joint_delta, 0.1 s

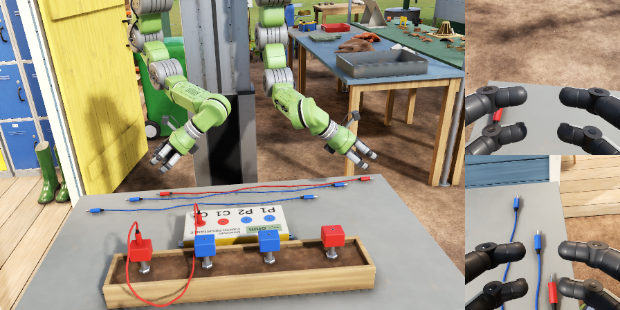R joints -33 -34 71 50 15 -147 -93, 366 -209 120, 0 -77 -63, -100 3 -4, 26, tips 18 -21 131, 18 21 131, -18 21 131, -18 -21 130. L joints 5 -18 40 73 -15 -110 -149, 426 427 117, -3 78 -63, 100 6 2, 26, tips 18 21 131, 18 -21 130, -18 -21 131, -18 22 131. Torso joints 799. Base. Camera 1466 13 651, -90 1 -43, 4 100 -6

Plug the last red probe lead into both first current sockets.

R480538435466462546486499t500500500i500500500m500500500r500499501 L528453464513416604466499t500499500i500501500m500500500r500500500 B500500500
